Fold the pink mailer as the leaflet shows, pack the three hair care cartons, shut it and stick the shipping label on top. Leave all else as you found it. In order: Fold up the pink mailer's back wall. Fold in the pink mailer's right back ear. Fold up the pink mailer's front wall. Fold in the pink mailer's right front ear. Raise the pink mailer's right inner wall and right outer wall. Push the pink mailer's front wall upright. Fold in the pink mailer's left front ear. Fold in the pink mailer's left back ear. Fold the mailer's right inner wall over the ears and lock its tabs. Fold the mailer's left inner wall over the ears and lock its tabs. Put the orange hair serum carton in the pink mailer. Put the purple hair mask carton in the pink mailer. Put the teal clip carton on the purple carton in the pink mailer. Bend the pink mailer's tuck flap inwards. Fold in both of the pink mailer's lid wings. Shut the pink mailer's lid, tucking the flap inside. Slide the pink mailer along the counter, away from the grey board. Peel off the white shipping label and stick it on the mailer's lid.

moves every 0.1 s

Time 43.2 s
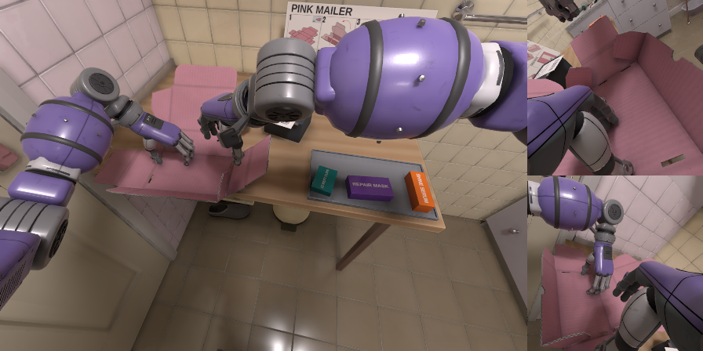C553 R479578325490599508434487574073t515502624i521590625m504590625r487590621e577528290 L439612348495600500400495499058t515490624i521416625m504417625r488416622e413575280 E507553

R477518483491514493500t500501500 L498511498i500502500
R477518484491514493500e459499511
R477519485491514492500
R479528487492512493500
R484540490494510495500
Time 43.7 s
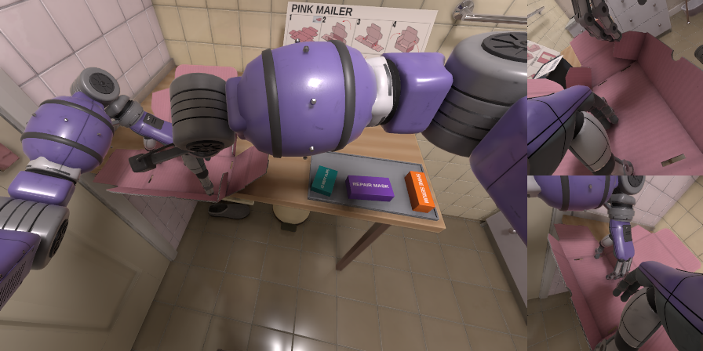C553 R468591316503600493454508588072t515503624i521590625m504590625r487590621e556531296 L439612348495600500400495499058t515490624i521416625m504416625r488416622e413575280 E507553

R491546497497506497500 L498510498
R496547504e489524498
R497536516 Li500503501
R497520527
R497512530 L498510497
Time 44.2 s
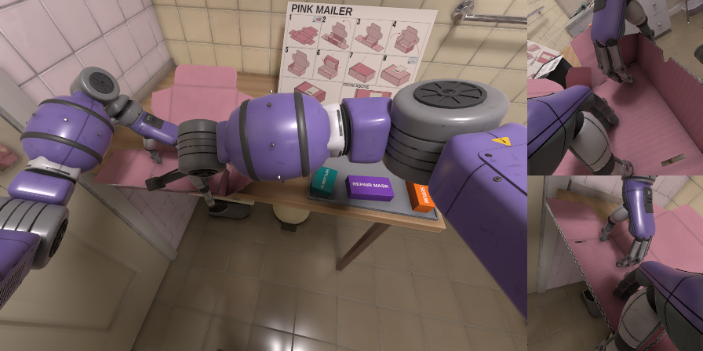C553 R466609323505599491457510590073t516502624i521590625m504590625r487590621e548542295 L439611348494600500400494499058t515490624i521416626m504416626r488416622e413574280 E507553

R498512526e495516496 L498510497
R498513517t499502500e497520495
R500511507e499516496 L499509498i500503500
R505510503500498500500t499502500e506514497 L502509497498499503500m501498501
R512509503499497499500t500502501i500504500m500503501e512511497 L507509497498497503500
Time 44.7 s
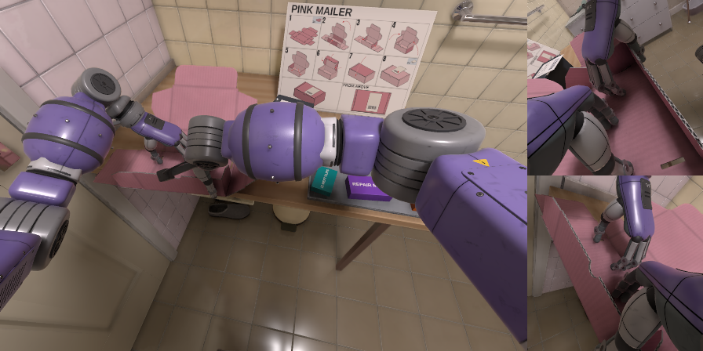C553 R466612330503600493455508589070t515503624i522587625m504588625r487590621e548549294 L439612348494600500400494497056t515490624i520419626m504417625r488416622e413575280 E507553

R517509505498496499500t500502501i500505500 L511509497498495503500
R521509506498495498500i499504500 L513509497498495502500
R522509506498495498500m499502501 L514509497498495502500i501496500
R522509506498496498500t498500500i498502500 L513509497498495502500i501495500m500494502
R516510504497497498500t499503500i499496501m499498501r500495500 L510509498i501493500m500493502
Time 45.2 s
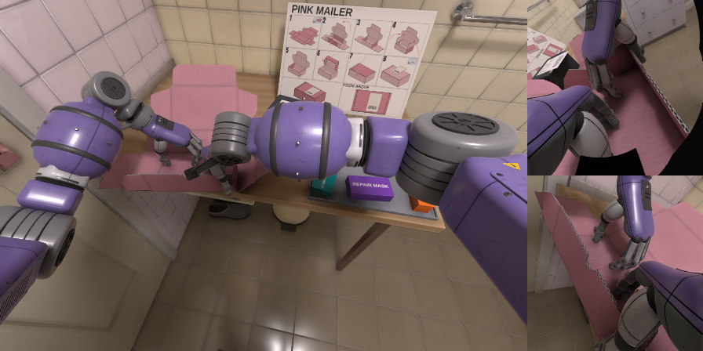C553 R474612332504600494447507584075t516503625i521594625m505591625r487590621e556550293 L446612347493600498401493488054t515490624i521421625m505420625r488416622e414578278 E507553

R509512502t499508500i499492501m499497501 L505509498499499502500i501493500m500492502
R505513501t499513500i500488501m500495501 Li501493500m500491502
Lm500490501
R506513500496501498500t499507500i500491500 L502509500498500501500i501493500m500490501
Rt498503500i500493500m499498500 Li501492501m500489502
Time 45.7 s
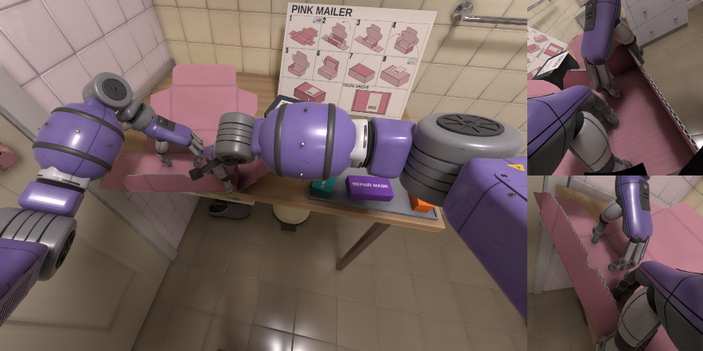C553 R474612332503600495446506584069t517507625i521591625m505591625r487586621e558550293 L446612347493600499401493487055t515490624i521419625m504419625r488416622e415578278 E507553

Rt498499500i500496500
R508512500t498498500m499499500 L504508499i501491501m499489502
R511512500t498498500i500498501m500499501 L508509499i501491500
R514512500t498498500 L510509499i501491500m499490501
R514512499 L510509499m500491501
